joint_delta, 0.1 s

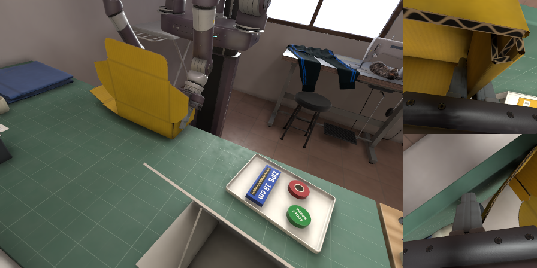R joints 38 58 63 85 -46 -75 9, 374 -237 781, 81 25 -52, 1 90 44, 0. L joints -13 52 35 100 10 -42 3, 469 120 799, 57 -1 -82, 1 100 -1, 13. Torso joints 761. Base. Camera 993 407 1233, -74 -28 -62, -44 89 12

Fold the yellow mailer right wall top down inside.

R480418506587481475555501 L500501501500501497494487 B500500500
